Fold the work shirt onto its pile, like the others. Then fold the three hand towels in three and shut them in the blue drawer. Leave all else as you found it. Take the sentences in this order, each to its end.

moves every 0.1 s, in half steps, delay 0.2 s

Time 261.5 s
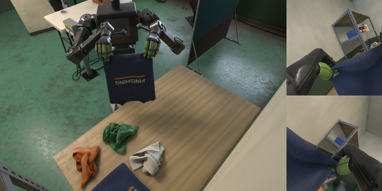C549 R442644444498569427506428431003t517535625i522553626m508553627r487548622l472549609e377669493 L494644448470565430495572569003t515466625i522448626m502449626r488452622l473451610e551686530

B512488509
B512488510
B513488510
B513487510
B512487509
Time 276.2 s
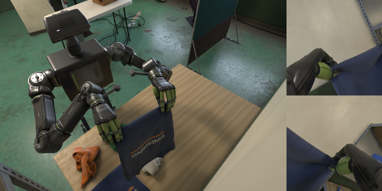C549 R467644329534569436539428443003t518535626i522553626m507552627r487548622l472549609e386669339 L510644358508565424462572558003t514466625i522448626m502449626r487452622l473451610e520686457

R503500456500498500500 L497498466498496499500
R504498455 L498498464
R506498453499498497500 L496500463
R506500453498496499500 L498498464498498499500
R503500453498496499500e480498494 L499498463498496499500
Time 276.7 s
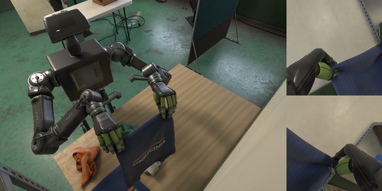C549 R470644318534569436540428444003t518535626i522553626m507552627r487548622l472549609e383670338 L511644350510564424461573556003t514466625i522448626m502449626r487452622l473451610e518687450

R502500455e480498494 L497500462
R500500454498498499500 L496500461498498499500
R503500453498498499500 L497498462498496499500
R503500453498498499500 L498498460
R502500455498498499500 L497500459497498501500
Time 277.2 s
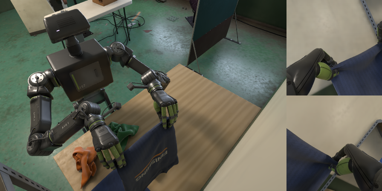C549 R471645305536568436541427445002t518535626i522553626m507552627r487548622l472549609e378670337 L510645339512564424460573555003t514466625i522448626m502449626r487452622l473451610e514686441

R499500456498498499500 L497500459496498499500
R499500456499496497500 L496500461497496498500
R499500456 L497500459
R497500454497498498500 L497500459498498499500
R497500454497498498500 L497500459498496499500
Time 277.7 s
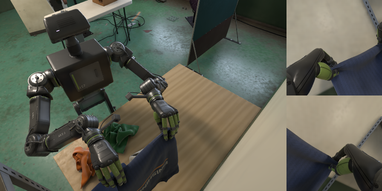C549 R472645292538567437541426446002t518535626i522553626m507552627r487548622l472549609e376670336 L510645328514563424459574553003t514466625i522448626m502449626r487452622l473451610e510686433

R497502454498496499500e492492497 L496500456497496498500
R494500455498496499500e493488495 L496502456
R494500455497498498500 L496500456497498498500
R496502456497498498500 L496500456497496501500
R494500455 L496502456497496501500
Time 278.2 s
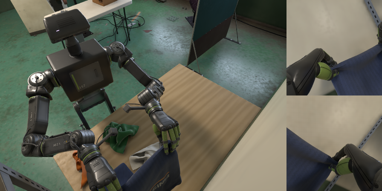C549 R472646279541566437542425449002t518535625i522553626m507552627r487548622l472549609e374668336 L510646315517562423459575552003t514466625i522448626m502449626r487452622l473451610e504683424

R493502454498496499500 L496502453497496498500
R493502457 L496502453
R492502458497498498500 L495502458498498499500
R494500467 L496502463498498499500e481478475
R494500474498498499500 L498502472
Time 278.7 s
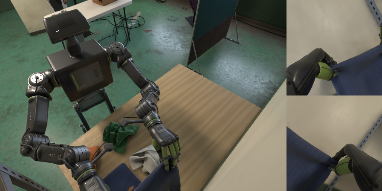C549 R471648266543565437542424451002t518535625i522553626m507552627r487548622l472549609e374666335 L509648301520561423458576549003t514466625i522448626m502449626r487452622l473451610e497680415

R497498483 L498498482497498501500
hold
L499496502
R499498504
hold
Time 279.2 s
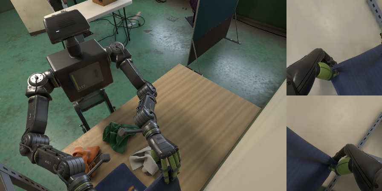C549 R470648258544564437542423452002t518535625i522553626m507552627r487548622l472549609e375665335 L507649294521560423458577548003t514466625i522448626m502449626r487452622l473451610e493676411

hold
hold
R503496507 L503496507
R504496508
hold
